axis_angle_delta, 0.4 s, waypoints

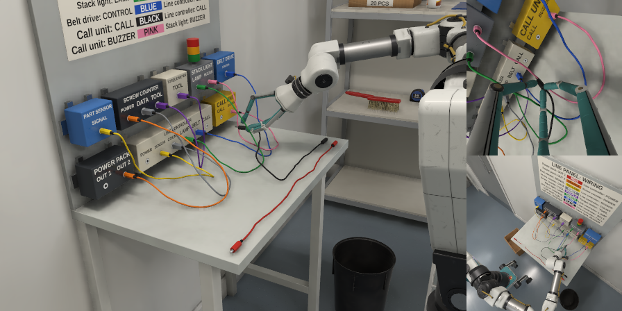R 694 -345 78, 75 13 -64, -64 -10 -77, 13, tips 0 -24 200, 7 2 197, -8 2 197. Base. Camera -56 759 584, 54 -73 -41, -81 -58 -4

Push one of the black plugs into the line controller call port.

position: 7.9 0.8 -1.2; rotation: -0.10 -0.07 -0.99 3.5; gripper: 0.0; thumb: 0.0 0.0 0.0; index: -1.1 -0.1 -0.4; middle: 1.1 -0.1 -0.3
base: 0.0 0.0 0.0
